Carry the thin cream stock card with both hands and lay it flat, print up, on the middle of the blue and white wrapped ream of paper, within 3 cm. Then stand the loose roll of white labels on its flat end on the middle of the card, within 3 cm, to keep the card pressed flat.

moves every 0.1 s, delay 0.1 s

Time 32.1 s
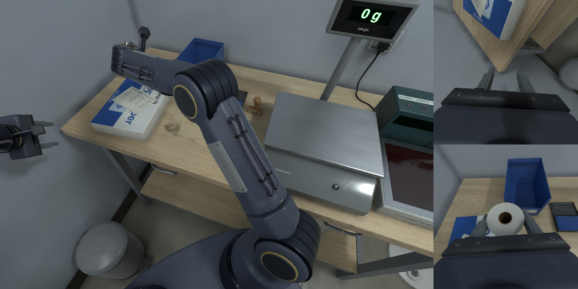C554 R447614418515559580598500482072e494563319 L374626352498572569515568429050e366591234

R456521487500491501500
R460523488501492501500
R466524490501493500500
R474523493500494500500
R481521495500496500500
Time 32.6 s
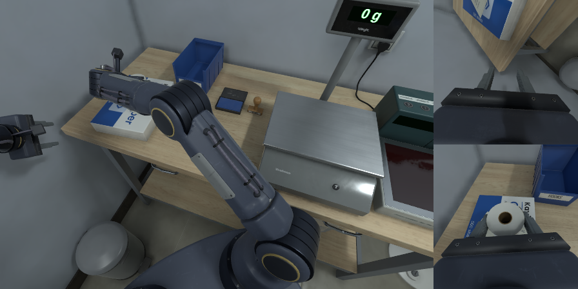C554 R425627412503558581600500496072e484573319 L374626352498572569515568429050e367591234

R490516496500498500500
R494512497500498501500
R498508498
R501505499
hold
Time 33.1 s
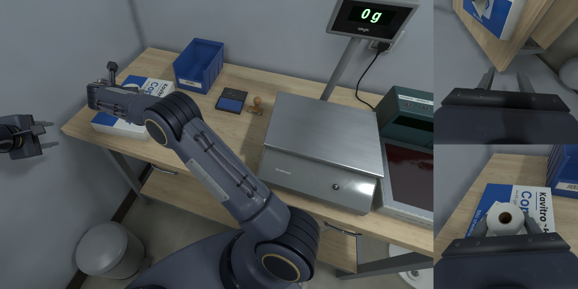C554 R420635411500558581600500500072e481577319 L374626352498572569515568429050e367591234

R501500499
R501500499500500500500
hold
R501500500500500500527
hold
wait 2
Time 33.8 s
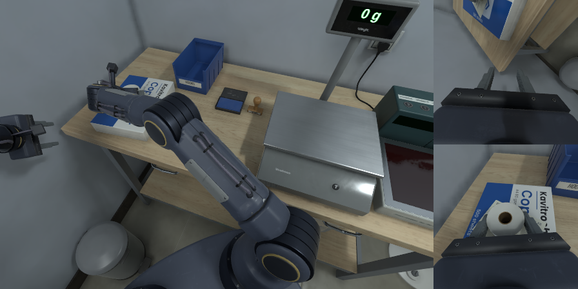C554 R420635411500558581600500500083e481578319 L374626352498572569515568429050e366591234

hold
R502498499
hold
R501496496
R501492493
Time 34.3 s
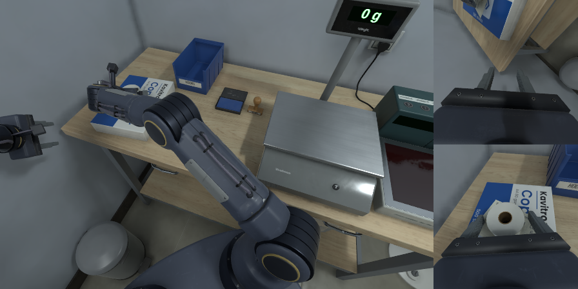C554 R420635411501558581600500500099e481577318 L374626352498572569515568429050e366591234

R502486489
R502481485
R502475480
R501470475
R502466473
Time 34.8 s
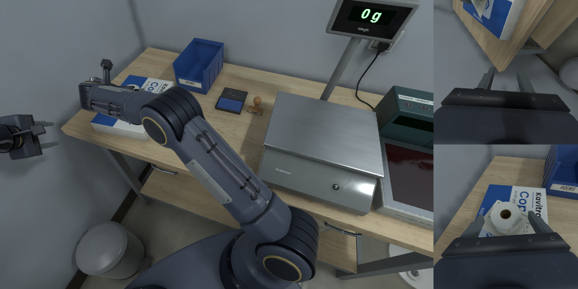C554 R420625403500558582600500500099e483567312 L374626352498572569515568429050e367591234

R502465473
R502468476
R501473480
R501479485 L501499500
R502486490
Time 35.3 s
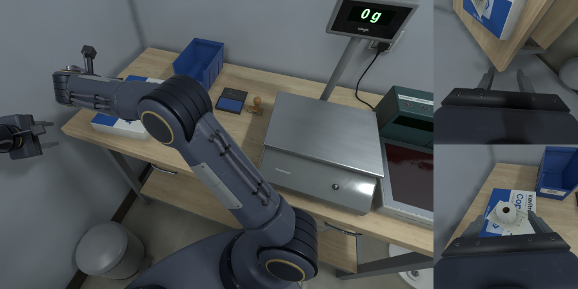C554 R420609390500558581600500500099e488558305 L374626352498572569515568429050e366591234

R502493495
hold
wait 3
R502499499
R503500499
hold
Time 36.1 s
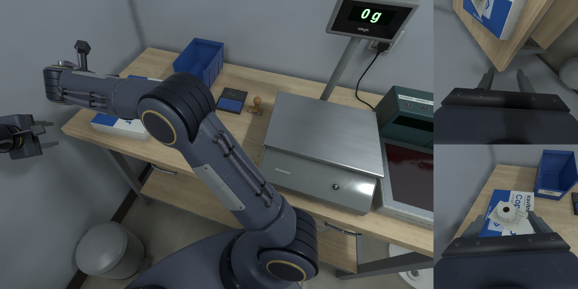C554 R420607389501558581600500500099e488557305 L374626352498572569515568429050e366591234

R502499500
hold
hold
hold
hold
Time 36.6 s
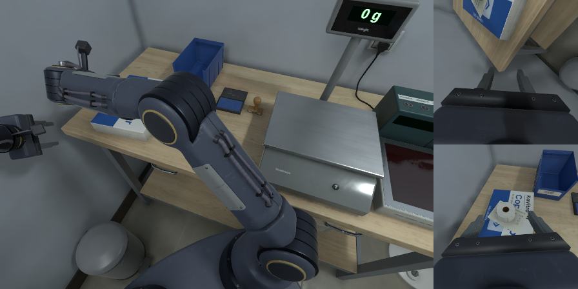C554 R420607389501558581600500500099e488557305 L374626352498572569515568429050e366591234

hold
hold
hold
hold
hold
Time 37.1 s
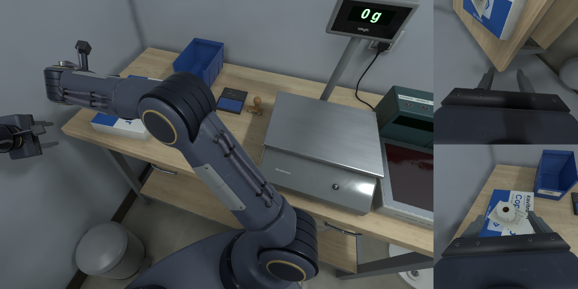C554 R420607389501558581600500500099e488557305 L374626352498572569515568429050e366591234

done
